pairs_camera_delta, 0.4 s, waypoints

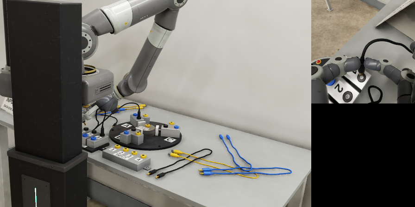R -316 56 1568, -83 52 18, 2 -30 95, 5, tips 0 -17 158, 30 94 177, 0 11 161, -30 94 176. Base. Camera 636, 6 -95 -30

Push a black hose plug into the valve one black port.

position x=+0 y=+0 z=+0 rotation rx=+0.0 ry=+0.0 rz=+0.0 grip=-5 thumb thumb_x=+0 thumb_y=+11 thumb_z=-6 index index_x=+0 index_y=-4 index_z=+1 middle middle_x=+0 middle_y=-18 middle_z=-11 ring ring_x=+0 ring_y=-4 ring_z=+2 | base forward=+0 left=+0 turn_left=+0.0
